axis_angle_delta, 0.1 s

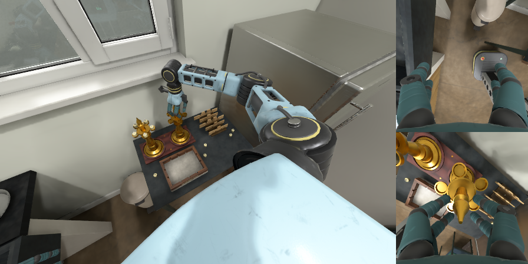R 526 -302 263, 1 1 -100, 36 -93 -1, 38, tips 19 -28 131, 19 27 131, -19 23 130, -19 -23 130. L 338 393 210, 0 0 -100, 0 -100 0, 112, tips 19 66 131, 19 -66 131, -19 -66 131, -19 66 131. Base. Head -43 55. Camera 106 -49 764, 42 -39 -82, -68 -73 0

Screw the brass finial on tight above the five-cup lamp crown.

right position: 0.6 -0.9 0.0; rotation: 0.00 0.00 1.00 35.5; gripper: 3.9; thumb: 0.0 0.1 0.0; index: 0.0 0.1 0.0; middle: 0.0 0.4 0.1; ring: 0.0 -0.2 0.0
left position: 0.0 0.0 0.0
base: 0.0 0.0 0.0
